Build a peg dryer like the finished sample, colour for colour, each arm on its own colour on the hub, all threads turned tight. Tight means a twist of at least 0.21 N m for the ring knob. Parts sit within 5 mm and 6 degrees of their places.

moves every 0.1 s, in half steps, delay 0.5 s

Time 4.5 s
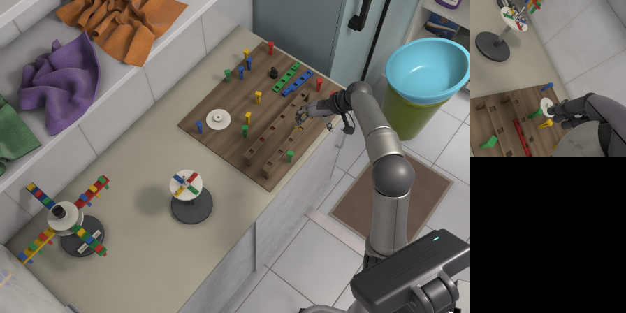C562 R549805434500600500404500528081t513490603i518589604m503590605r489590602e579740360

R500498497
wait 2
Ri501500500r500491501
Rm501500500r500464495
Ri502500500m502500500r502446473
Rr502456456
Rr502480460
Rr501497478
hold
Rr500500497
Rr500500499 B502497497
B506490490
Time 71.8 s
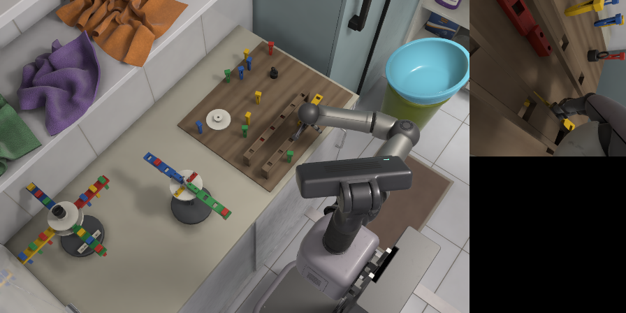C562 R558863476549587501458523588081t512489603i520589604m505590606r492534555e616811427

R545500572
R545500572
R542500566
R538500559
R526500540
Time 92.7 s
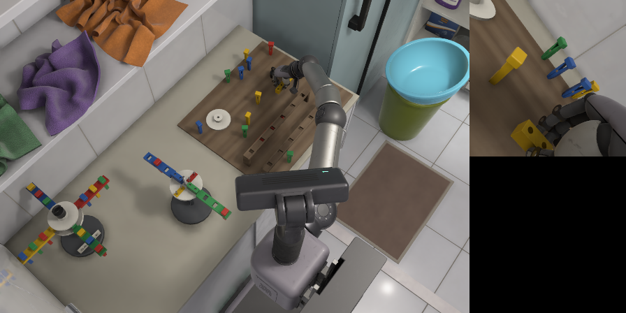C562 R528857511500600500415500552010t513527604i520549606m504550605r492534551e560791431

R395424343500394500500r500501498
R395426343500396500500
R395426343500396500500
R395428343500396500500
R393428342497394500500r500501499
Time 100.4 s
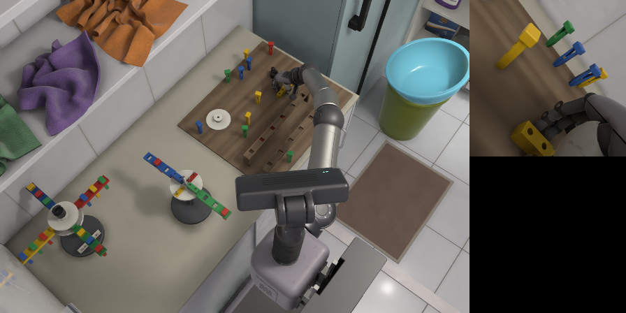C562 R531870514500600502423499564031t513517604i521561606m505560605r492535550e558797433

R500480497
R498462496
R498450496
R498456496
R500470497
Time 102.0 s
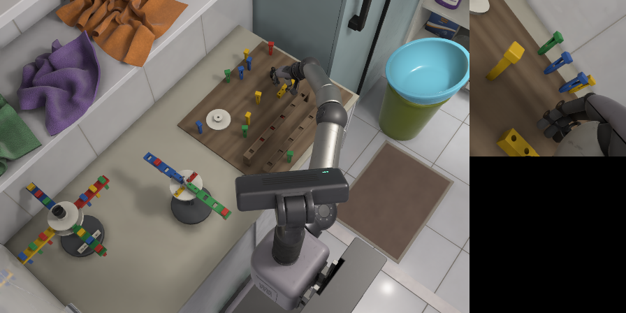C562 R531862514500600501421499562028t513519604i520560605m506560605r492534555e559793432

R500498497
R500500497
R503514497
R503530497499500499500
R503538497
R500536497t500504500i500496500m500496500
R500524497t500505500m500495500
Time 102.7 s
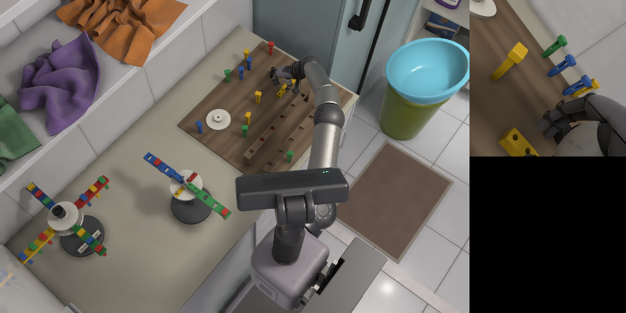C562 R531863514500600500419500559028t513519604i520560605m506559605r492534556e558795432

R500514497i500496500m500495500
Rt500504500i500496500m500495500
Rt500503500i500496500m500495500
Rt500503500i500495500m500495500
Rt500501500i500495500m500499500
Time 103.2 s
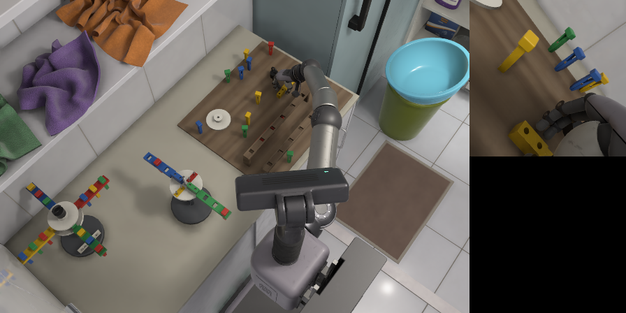C562 R531869514500600499419501559022t513522604i520557605m506556605r492534556e556799433

Rt500499500i500495500
Rt500502500i500499500m500498499
R500492497t501512496i499496498m499493497r500500499
R498462496500496500500t502523492i498492496m499489495r500500497
R494426492501488499500t503527488i498488495m499487493
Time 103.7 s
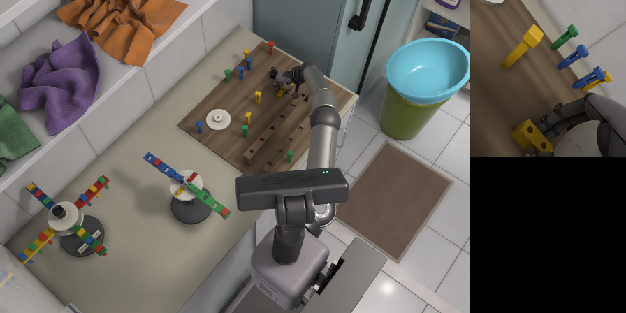C562 R531870514500600499419500559014t513525605i520551605m506551606r492534556e556800433

R477392466501462499500t503525489
R453376433501436499500m499487494r500500498
R429382397500414500500r500500498
R413398371500404500500t502524490r500500498
R401412354500398500500
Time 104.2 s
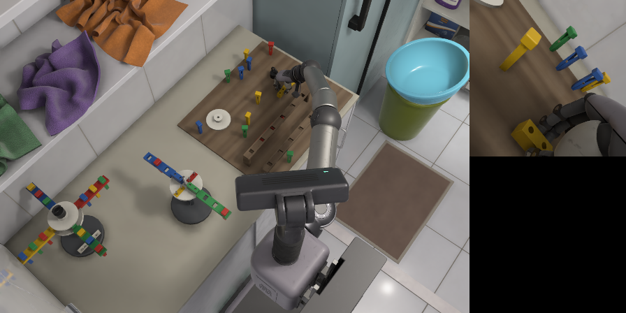C562 R531866514500600499418500558011t513527604i520550605m505550605r492534553e557797433

R396420347500396500500m500486493r500500498
R393424344501396499500
R393426344500396500500
R392426343500396500500r500501498
R392426343500396500500
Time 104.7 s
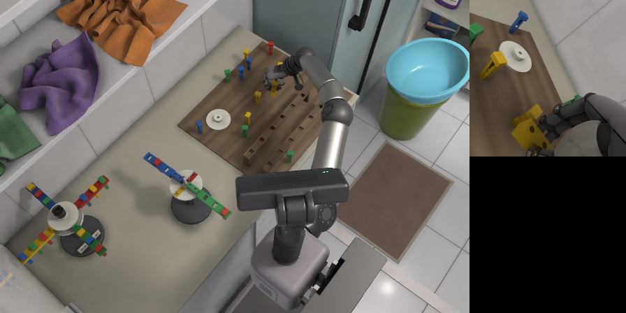C562 R518845497500600501401500511010t513527604i520550605m504550605r492534551e563783428

R392426343500396500500
R392428343500396500500
R390428345499396501500r500501499
R392430346499396501500
R392430346499396501500
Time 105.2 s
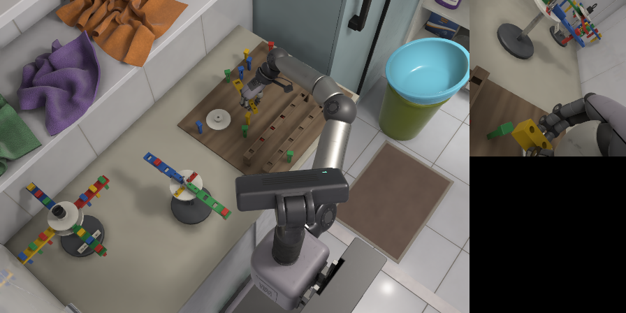C562 R498831468500600502416501446010t513527604i520550605m506550605r492535548e560772425

R393430344499396501500
R393428344499398499500
R393428344499398499500
R392428346497398500500
R393438347499398501500
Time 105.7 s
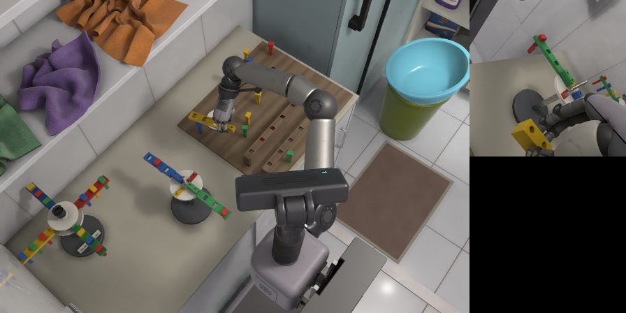C562 R477817439499600502470502405010t513527604i520550605m506550605r492536547e543763422

R399474353499398501500
R408520366499402501500
R435574402497420500500
R462612444497442500500
R485618475
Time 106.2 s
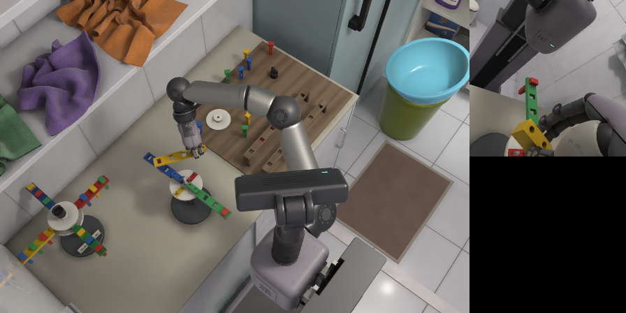C562 R456804410498600501537501407010t513527604i520550605m506550605r492536547e516758412

R497602492
R501568496
hold
hold
hold
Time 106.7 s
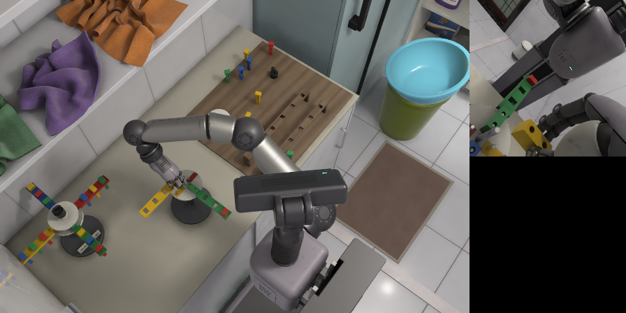C562 R444816392498600499577501437010t513527604i520550605m506550605r492536547e497765403

hold
hold
R500498503494500500500
R499498504487500499500
R499500504487500499500
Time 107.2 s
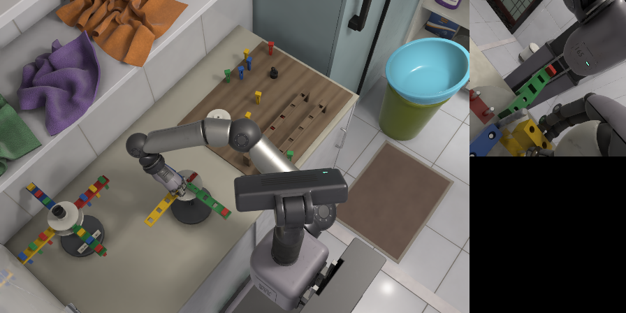C562 R444825392498600498579501438010t513527604i520550605m506550605r492536547e496768404

R500504503
R500508500
R501512499
hold
hold
hold
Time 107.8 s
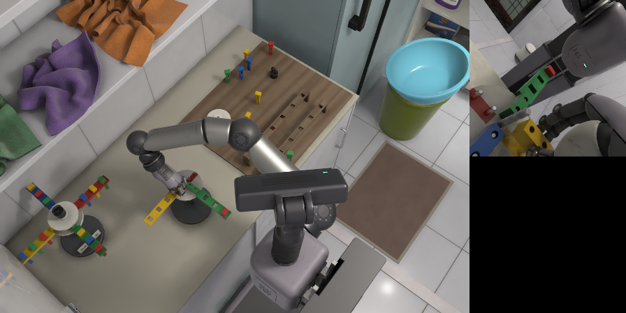C562 R444825393498600493579497438010t513527604i520550605m506550605r492536547e496769405

hold
hold
hold
hold
R501500499
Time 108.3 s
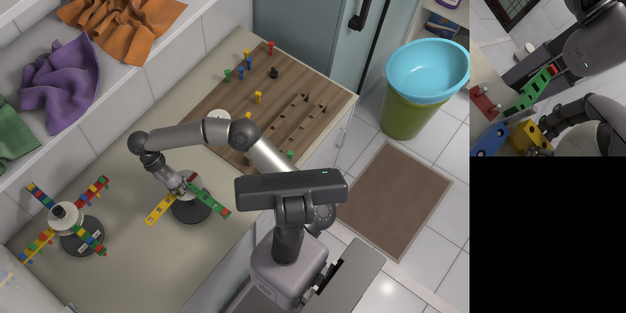C562 R444827393498600492579497438010t513527604i520550605m506550605r492536547e496770406

hold
hold
hold
R501494499
R501488499
R500484497
R500484497
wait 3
R501498499
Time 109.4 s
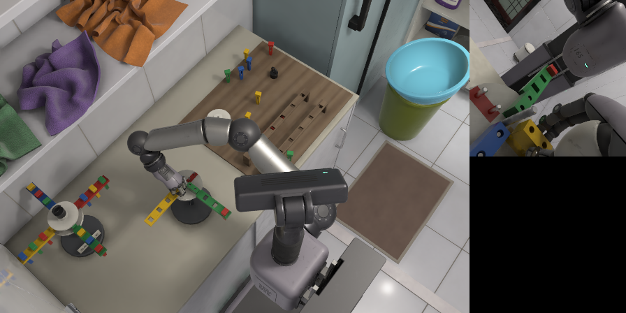C562 R444826393498600492579497438010t513527604i520550605m506550605r492536547e496770406

hold
hold
R501502499499500499500
R500506497497502500500
R500510497
R500512497
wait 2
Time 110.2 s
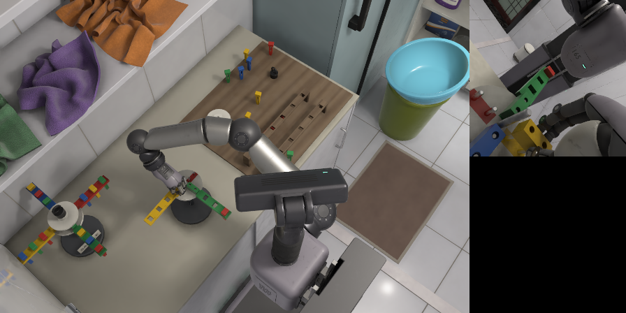C562 R444824393498600492579497438010t513527604i520550605m506550605r492536547e496769405

hold
R501500499
hold
hold
R500494497
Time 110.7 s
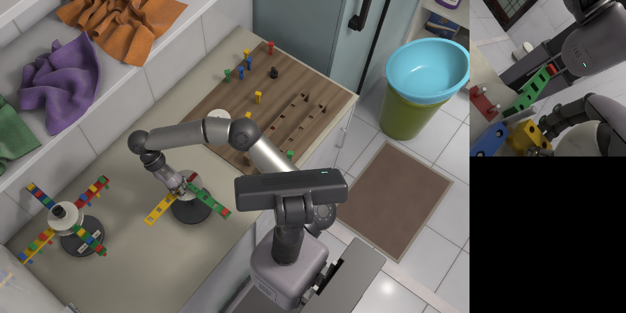C562 R444826393498600491578496438010t513527604i520550605m506550605r492536547e496770406

R500488497
R500484497
R500484497
hold
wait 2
Rt503523490i497488495m499485492
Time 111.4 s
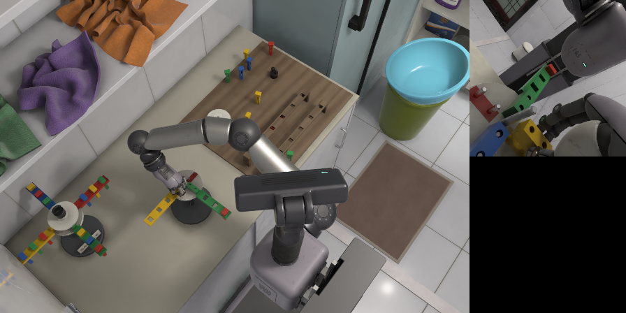C562 R444826393498600491578496438010t513527604i520550605m506550605r492536547e496770406

hold
hold
R501466499499502499500
R500432500497508494500
R499392501491534489500
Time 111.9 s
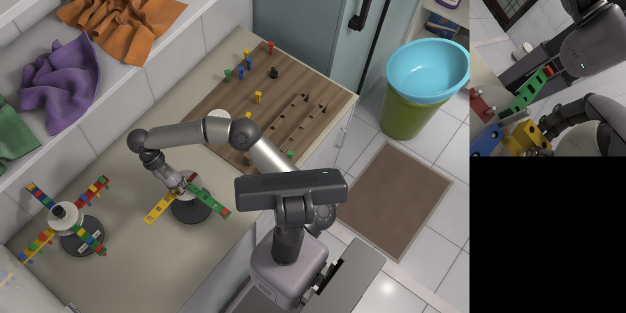C562 R444824393498600491578496438010t513527604i520550605m507550605r492536547e496770406

R500374508485562481500
R504384539483586477500
R510412575483596474500
R516464607486600474500
R519510624488602475500
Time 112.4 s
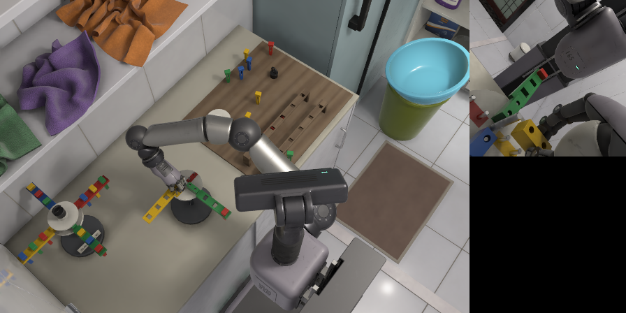C562 R444817393500599490575493434010t513526604i520549605m509549605r492536547e497768405

R521546631492602476500
R521562634495602479500
R521568634498602479500
R522570632501602482500
R522570632503602481500t503525490i498490496m496486492
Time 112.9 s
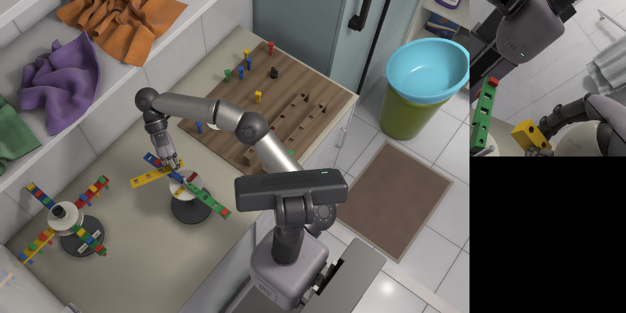C562 R446802406506597478522477405010t513526604i519549605m509549605r492536547e503769412

R524570631506602484500
R524568631508602486500
R525570629511602488500
R529570628512602490500
R535572625515602492500
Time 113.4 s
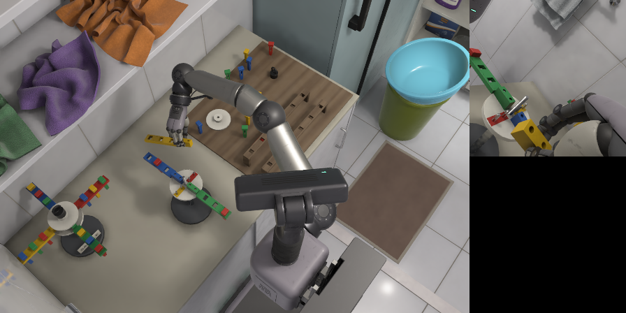C562 R449815432502596473454477414010t514526604i519549605m508549605r492536547e516774423

R545574620517602494500e561484505
R550576617520602496500e557482501
R557578612521602498500
R558578611524602498500
R561580608527602500500
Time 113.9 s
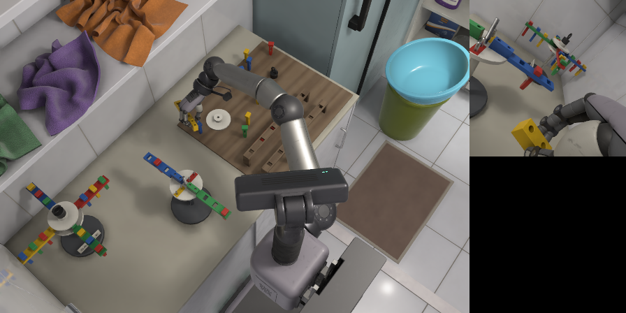C562 R454829457494598480409486462010t514526604i519549605m508548604r492536547e529775427

R561580608527602503500
R561578608528602505500
R561578608529602507500
R558578605530600509500t501525490
R552576597530594512500
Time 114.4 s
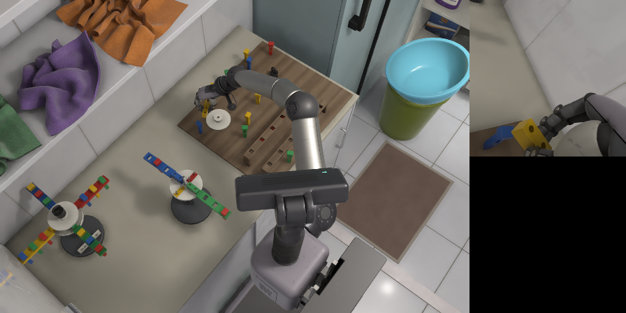C562 R464845480489599499404489527010t514526604i519549605m508548604r492536547e537772427

R543568578527578512500
R532558557523560510500
R518538533517536508500
hold
R502506504504508501500
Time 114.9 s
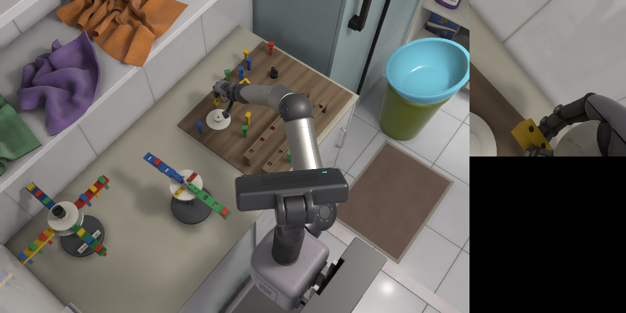C562 R476860502491597524442476578010t514526604i519549605m508548604r492536547e529777428

hold
Rt500525490i500490497
hold
hold
R503504500478496491500t501526489i498492497
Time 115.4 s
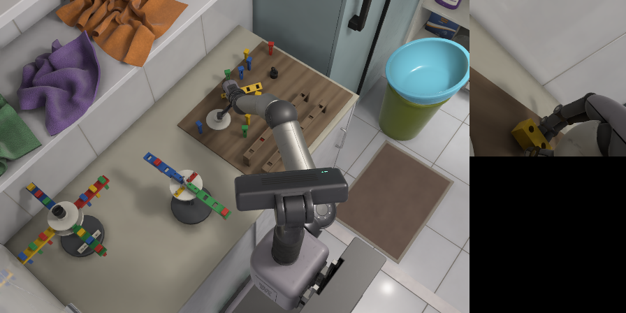C562 R480868510494593535465465587010t514526604i519549605m508548604r492536547e522785429

R503506503458492486500
R496500507441486481500
R487496505441486481500
R483498498457488485500
R484500494474494490500t501517494i499495498m497490495
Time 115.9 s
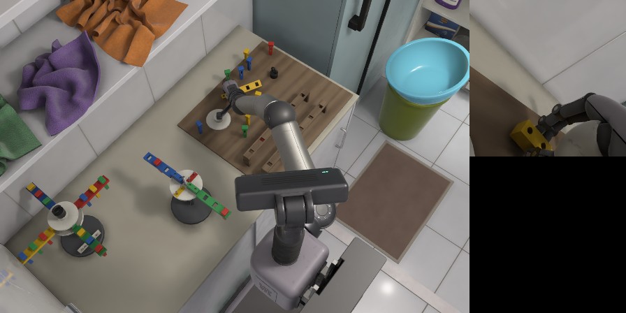C562 R480869510496594534466467588010t513526604i521549605m508549604r492536547e521785429

Rt500504499i500499500m499498499
R498498493t500499500i500501500m500501500
Rt500498500i500502500m501502500
Rt500497500i500504500m501503500
Rt500496500i500506500m501506500r500500501
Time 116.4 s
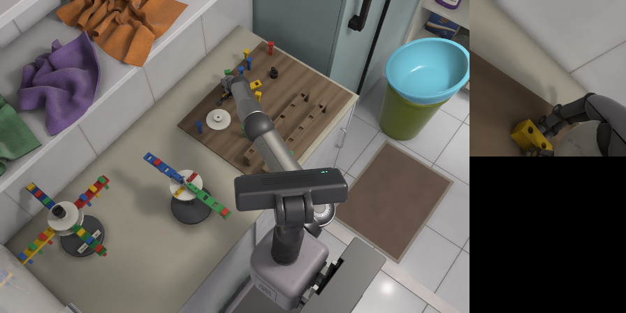C562 R480870511505600502457500590010t513526604i520549605m508549605r492536547e506794424

Rt500492500i500510500m499510500r500499504
Rt500494500m498508500r500498505
Ri499505500r500498506
Rt500499500m498502500
R501494499r500500503
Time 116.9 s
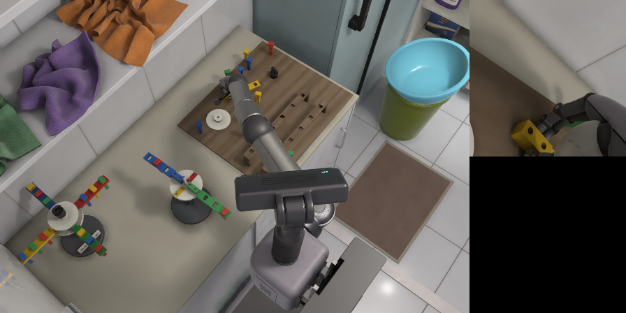C562 R480870510506600500457502590019t513522604i521554605m508553605r492536547e506795424

R500488497r500500502
R500476497
R497458497
R497448497
R500458497
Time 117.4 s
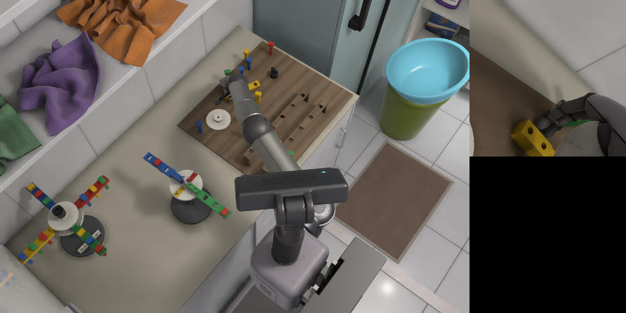C562 R480870510506600500457502590032t513517604i520561605m506562605r492534554e506795424

R500474497
hold
hold
hold
hold
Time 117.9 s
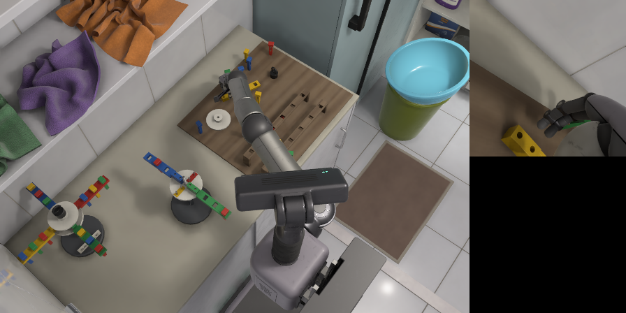C562 R479863510506600500457502590032t513517604i520561605m505562605r492534555e505791423

hold
R500496497
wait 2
R500498497499490507500t500501500
R500500500499480513500t500508499i500497500m500497500r500500499
R500500500499480513500t500502500i500498500m500498500r500500501
Rt501508498i500496499m500496499r500500499
Rt500498500i501500500m500499500r500500501
Ri500501500
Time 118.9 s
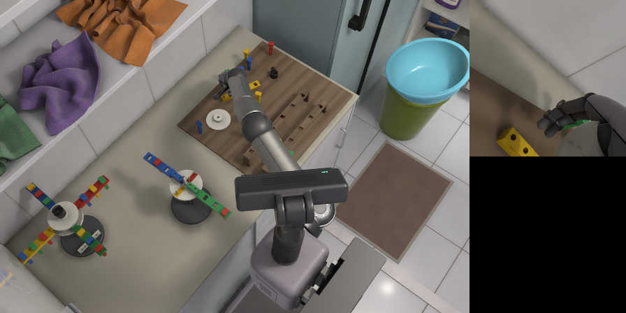C562 R479862510506600500457502590032t513517604i520561605m505562605r492534555e506790423

Rm500501501
Rt500498501
R503498497
R504502496500506500500
R507508493500510500500
